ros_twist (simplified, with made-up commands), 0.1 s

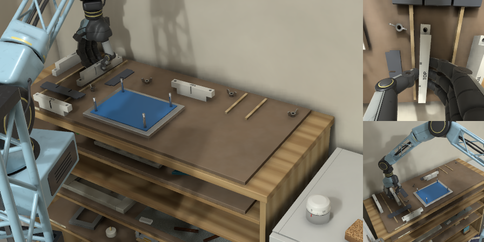R 882 126 55, 1 4 -100, 38 92 4, 15, tips 0 -20 175, 30 18 178, 0 18 178, -30 18 177. Camera -851 -687 1010, 80 25 -54, 25 -97 -6

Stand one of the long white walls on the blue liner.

twist: {linear: {x: -0.061, y: -0.035, z: 0.115}, angular: {x: -0.04, y: -0.07, z: 0.35}}
gripper: {position: 0.000}
thumb: {thumb_x: 0.000, thumb_y: 0.000, thumb_z: 0.000}
index: {index_x: 0.000, index_y: 0.000, index_z: 0.000}
middle: {middle_x: 0.000, middle_y: 0.000, middle_z: 0.000}
ring: {ring_x: 0.000, ring_y: 0.000, ring_z: 0.000}
